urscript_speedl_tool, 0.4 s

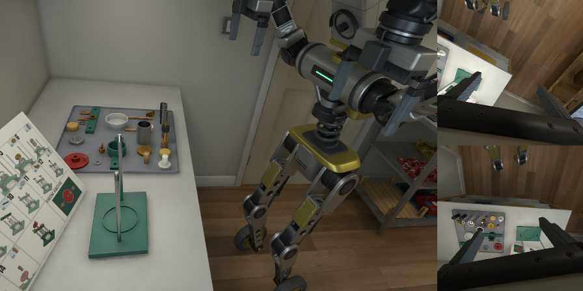R 108 230 823, 0 100 0, 46 0 -89, 110. L 281 204 452, 0 100 0, 46 0 -89, 110. Base. Camera 739, 10 57 81, 99 -17 0

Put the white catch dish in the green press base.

speedl(in_tool([0.000, -0.001, 0.001, 0.00, 0.00, 0.00]), a=5) # right
rq_move(0) # right
speedl(in_tool([0.000, 0.001, 0.001, 0.00, 0.00, 0.00]), a=5) # left
rq_move(0) # left
set_base([0.165, 0.005, 0.227])
